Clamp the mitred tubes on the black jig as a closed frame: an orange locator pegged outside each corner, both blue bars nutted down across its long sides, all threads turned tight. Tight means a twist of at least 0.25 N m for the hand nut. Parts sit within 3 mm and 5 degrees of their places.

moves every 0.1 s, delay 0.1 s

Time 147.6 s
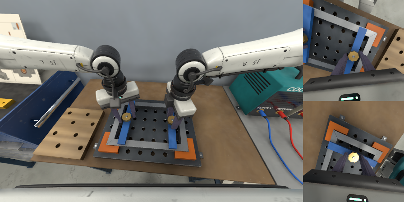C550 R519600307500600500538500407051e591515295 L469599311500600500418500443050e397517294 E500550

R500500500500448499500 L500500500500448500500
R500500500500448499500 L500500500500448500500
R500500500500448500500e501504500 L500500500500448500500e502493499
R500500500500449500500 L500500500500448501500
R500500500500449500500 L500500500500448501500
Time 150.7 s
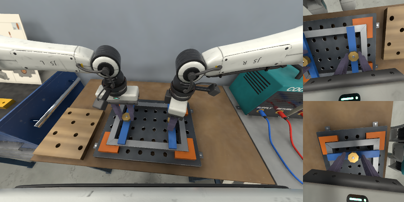C550 R519600307500600500469500405065e590512294 L469599311500600500400500505059e397519294 E500550

hold
R500499500 L500499499
R500494500 L500494499
R500486500 L500487500
R500475500 L500476500
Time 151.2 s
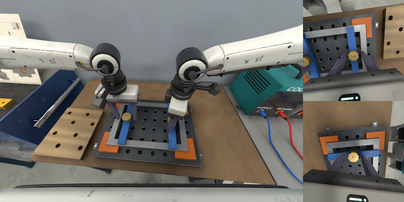C550 R519597307500600500469500405065e590511294 L469597311500600499400500506064e397517294 E500550

R501467500 L499467500
R506464500 L494463500
R512464500 L488464500
R520467499 L480467500e483487484
R526472499 L474471500e480490481
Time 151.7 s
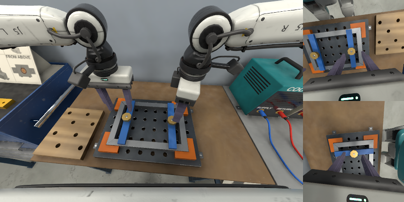C550 R524579307500600501469501405065e596505287 L464578311500600500400500506064e392510288 E500550

R523480499 L477480500500500500500e483495484
R515488500 L485489500
R507495501 L493495501
hold
hold
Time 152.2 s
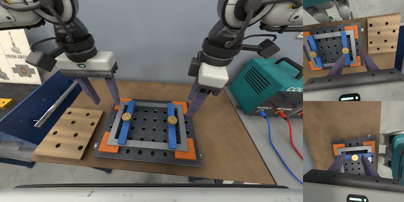C550 R531572306500600500469500405065e602504282 L457572311500600500400500506064e387509283 E500550

hold
hold
hold
hold
hold
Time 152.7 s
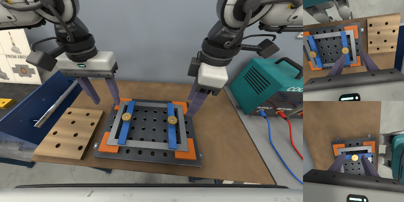C550 R531572307500600500469500405065e602504282 L457572311500600500400500506064e387509284 E500550

hold
hold
hold
hold
hold
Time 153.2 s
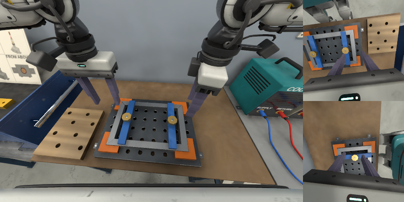C550 R531572307500600500469500405065e602504282 L457572311500600500400500506064e387509284 E500550

done
